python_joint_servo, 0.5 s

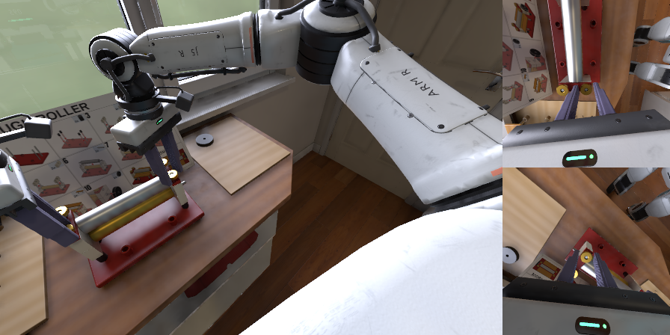R joints 107 11 -105 73 -70 84 16, 517 -32 1019, 0 0 -100, -68 74 0, 37. L joints 115 38 -112 99 109 -81 -15, 469 183 1018, 0 0 -100, -94 -33 0, 36. Torso joints 391. Head -30 45. Camera 141 -41 1362, 61 -35 -71, -50 -87 0
right.servo_j([1.869, 0.186, -1.832, 1.272, -1.230, 1.465, 0.287])
right.gripper.move(0.037)
left.servo_j([2.006, 0.663, -1.960, 1.720, 1.896, -1.420, -0.266])
left.gripper.move(0.036)
torso.move(0.391)
head.move(-0.522, 0.785)

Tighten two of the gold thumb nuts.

right.servo_j([1.826, 0.195, -1.762, 1.274, -1.295, 1.509, -0.758])
left.servo_j([2.083, 0.636, -2.064, 1.720, 1.958, -1.357, 0.778])
head.move(-0.520, 0.785)
